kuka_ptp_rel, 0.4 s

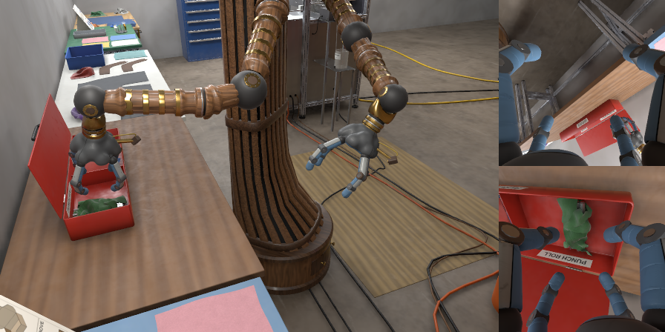R joints 72 54 69 76 -65 -87 -53, -215 -887 1014, -32 8 -94, 6 -99 -11, 95, tips 0 -58 178, 57 0 178, 0 57 178, -57 0 178. L joints -48 59 -34 28 65 -75 -169, 407 -547 990, -44 -39 -81, 70 -72 -2, 160, tips 0 89 179, 90 0 179, 0 -90 179, -90 0 179. Torso joints 528. Base. Camera 643 -1505 1599, -41 76 -51, 89 46 -3

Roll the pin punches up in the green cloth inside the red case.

R: PTP_REL {A1 3.82, A2 1.61, A3 4.18, A4 0.76, A5 4.53, A6 -0.58, A7 -5.63}
R: GRIP(83.7)
R: SET_thumb({thumb_x 0.0, thumb_y 6.4, thumb_z -1.5})
R: SET_index({index_x -9.3, index_y 0.0, index_z -1.6})
R: SET_middle({middle_x 0.0, middle_y -9.7, middle_z -1.6})
R: SET_ring({ring_x 9.5, ring_y 0.0, ring_z -1.7})
L: PTP_REL {A1 -0.08, A2 0.15, A3 0.06, A4 -0.39, A5 0.08, A6 0.06, A7 -0.22}
L: GRIP(159.5)
